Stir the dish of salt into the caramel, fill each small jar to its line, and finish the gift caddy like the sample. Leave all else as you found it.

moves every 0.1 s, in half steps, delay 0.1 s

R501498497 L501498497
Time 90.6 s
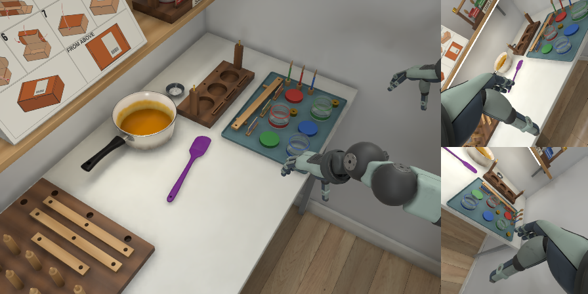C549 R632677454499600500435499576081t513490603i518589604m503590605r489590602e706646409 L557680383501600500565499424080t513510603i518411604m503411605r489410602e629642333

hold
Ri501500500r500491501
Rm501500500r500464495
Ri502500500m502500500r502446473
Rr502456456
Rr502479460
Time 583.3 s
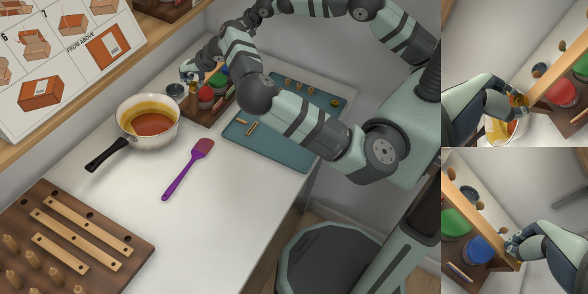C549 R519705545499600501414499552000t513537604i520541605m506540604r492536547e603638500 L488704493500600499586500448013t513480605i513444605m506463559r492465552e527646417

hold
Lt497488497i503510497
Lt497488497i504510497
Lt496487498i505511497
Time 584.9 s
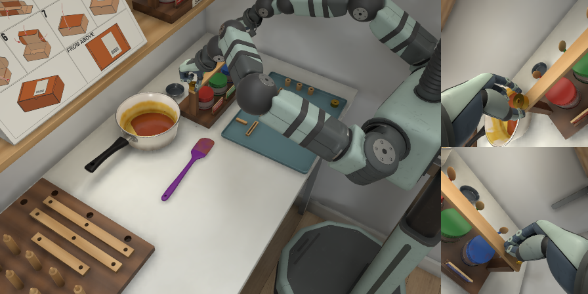C549 R519705545499600501414499552000t513537604i520541605m506540604r492536547e603638500 L488704493499600500586500448016t506481605i519441606m506463559r492465552e527646417

Lt505493499i497507499
Lt502488498i501512498
Lt498488498i501512498
Li501510498
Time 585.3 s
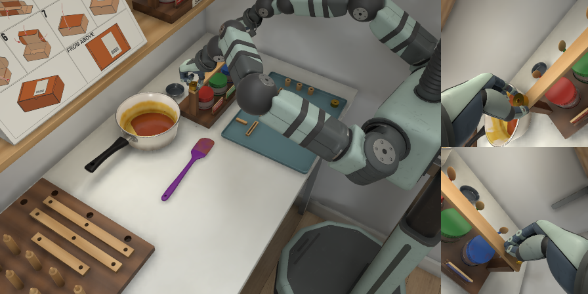C549 R519705545499600501414499552000t513537604i520541605m506540604r492536547e603638500 L488704493500600500586500448013t513479605i513445605m506463559r492465552e527646417

Lt498489497i502510497
Lt497488497i503510497
Lt496487498i504510497
Lt496486498i505511497
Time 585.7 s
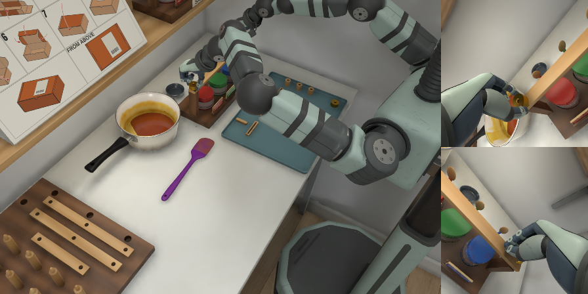C549 R519705545499600501414499552000t513537604i520541605m506540604r492536547e603638500 L488704493499600500586500448012t511479605i514445605m506463559r492465552e527646417

Lt496485498i504512497
Lt497484498i503512497
Li501512497
Lt496495500i504503500
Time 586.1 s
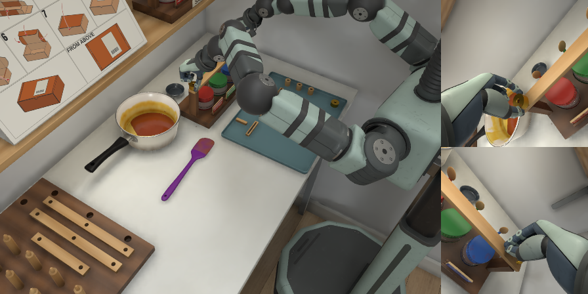C549 R519705545499600501414499552000t513537604i520541605m506540604r492536547e603638500 L488704493499600500586500448009t503476605i521447606m506463559r492465552e527646417

Lt496498499i504501500
Lt495500499i504498500
L503500501t498502500i502497500
Lt504506500i496493500
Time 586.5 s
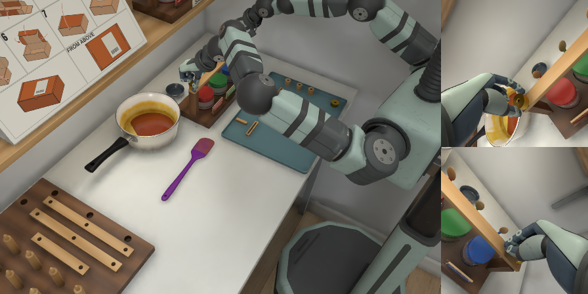C549 R519705545499600501414499552000t513537604i520541605m506540604r492536547e603638500 L488704493499600500586500448006t497474605i527448606m506463559r492465552e527646417

Lt512508501i489492500
Lt516507500i485494500
Lt513503500i489498500
Lt507496499i495505499
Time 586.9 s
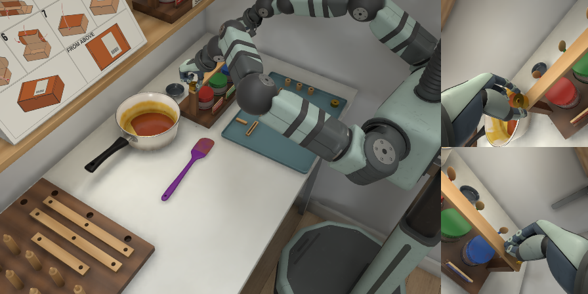C549 R519705545499600501414499552000t513537604i520541605m506540604r492536547e603638500 L488704493499600500586500448017t507481606i518440606m506463559r492465552e527646417

Lt502490498i499511498
Lt500487498i501513498
Lt498488498
Lt498489498i502510498
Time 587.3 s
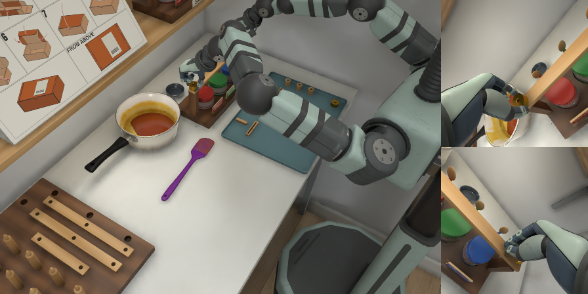C549 R519705545499600501414499552000t513537604i520541605m506540604r492536547e603638500 L488704493499600500586500448012t513479605i512445605m506463559r492465552e527646417

Lt497488497i503510497
Lt496488498i504510497
Lt496487498i505511497
Lt496486498i505511497
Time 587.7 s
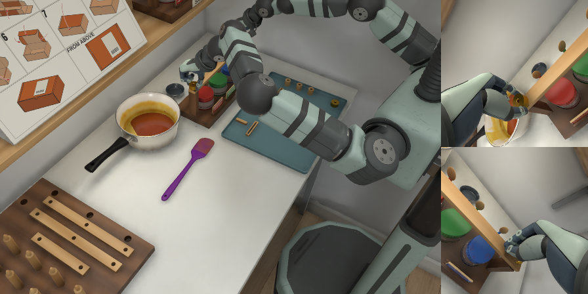C549 R519705545499600501414499552000t513537604i520541605m506540604r492536547e603638500 L488704493499600500586500448012t509479605i516445606m506463559r492465552e527646417

Lt497485498i504512497
Lt498485498i501512497
Lt500485498i499512497
Lt496497500i503501500
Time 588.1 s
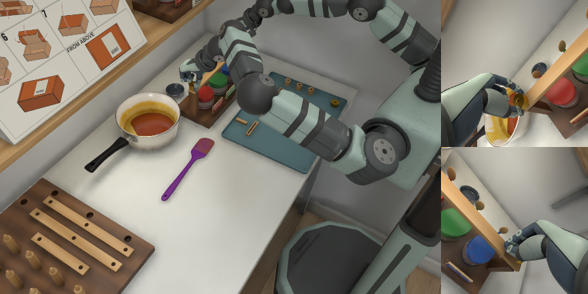C549 R519705545499600501414499552000t513537604i520541605m506540604r492536547e603638500 L488704493499600500586500448006t502475605i523449606m506463559r492465552e527646417

Lt495500499i505499500
Lt496501500i504498500
Lt501504500i499495500
Lt508507500i491492499
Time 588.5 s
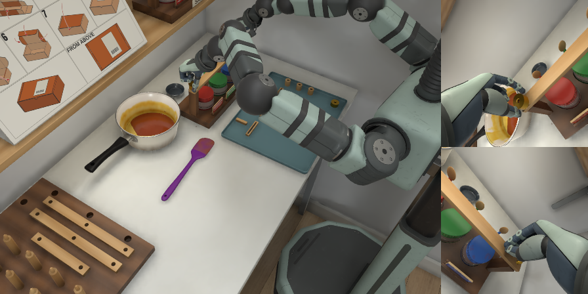C549 R519705545499600501414499552000t513537604i520541605m506540604r492536547e603638500 L488704493499600500586500448007t496475605i528448606m506463559r492465552e527646417

Lt515507500i486492500
Lt515506500i487495500
Lt510500500i492502500
Lt504492499i497509499
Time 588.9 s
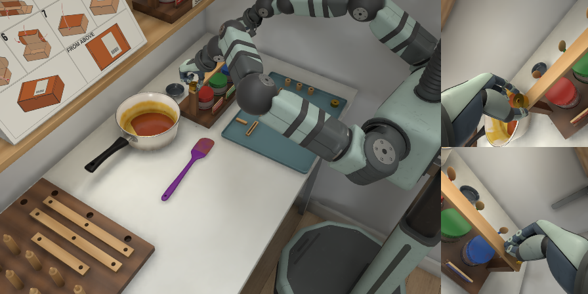C549 R519705545499600501414499552000t513537604i520541605m506540604r492536547e603638500 L488704493499600500586500448018t511482605i514439606m506463559r492465552e527646417

Lt501487498i501513498
Lt498488498i502511498
hold
Lt497489497i502510497
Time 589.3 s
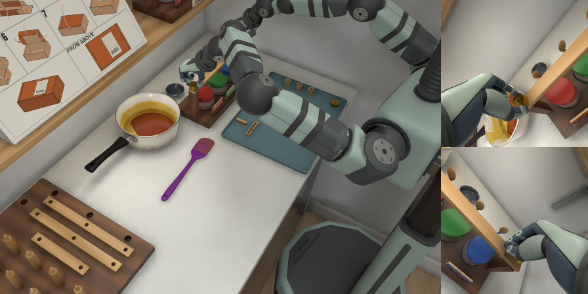C549 R519705545499600501414499552000t513537604i520541605m506540604r492536547e603638500 L488704493499600500586500448012t512479605i513445606m506463559r492465552e527646417

Lt496488497i503510497
Lt496487498i505511497
Lt496486498i505511497
Lt497485498i504512497
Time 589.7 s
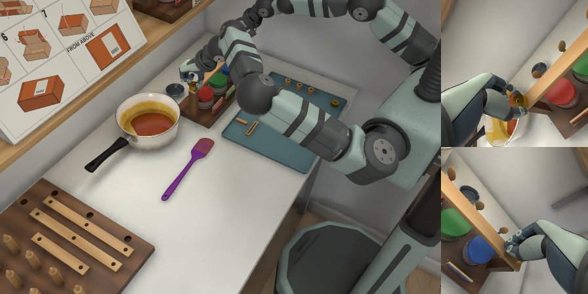C549 R519705545499600501414499552000t513537604i520541605m506540604r492536547e603638500 L488704493499600500586500448011t508478605i517446606m506463559r492465552e527646417

Lt498485498i502512497
Lt499485498i500513497
Lt496496500i503503500
Lt495499500i504500500
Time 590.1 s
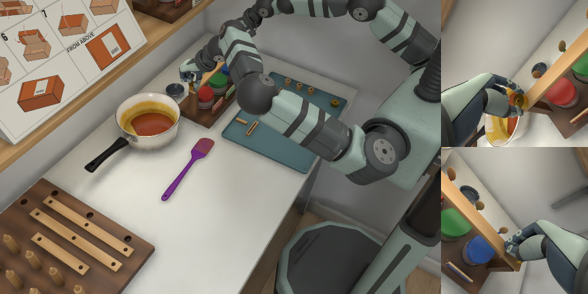C549 R519705545499600501414499552000t513537604i520541605m506540604r492536547e603638500 L488704493499600500586500448006t501475605i524449606m506463559r492465552e527646417

Lt495501499i504498499
Lt499502500i501496500
Lt506506500i495493500
Lt513508500i488492500
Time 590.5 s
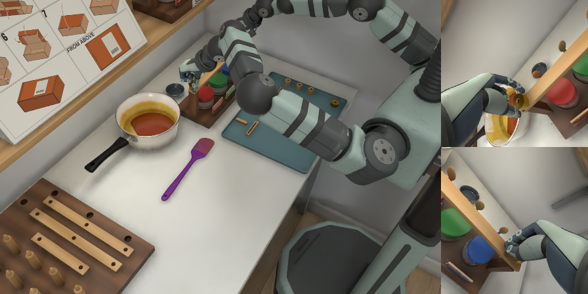C549 R519705545499600501414499552000t513537604i520541605m506540604r492536547e603638500 L488704493499600500586500448007t496475605i528447605m506463559r492465552e527646417

Lt516507500i486494500
Lt512502500i490499500
Lt506495499i495506499
Lt502489498i500512498
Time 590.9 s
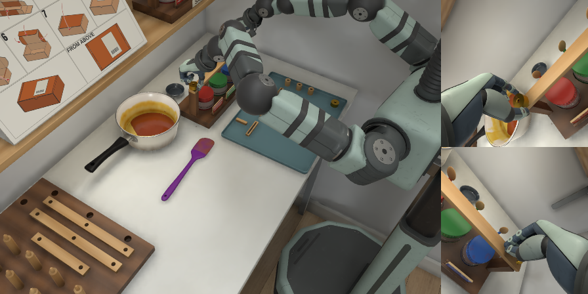C549 R519705545499600501414499552000t513537604i520541605m506540604r492536547e603638500 L488704493499600500586500448017t513482605i513440606m506463559r492465552e527646417

Lt500487498i501513498
Lt498489498i502510498
Lt497489498
Lt497488497i503510497
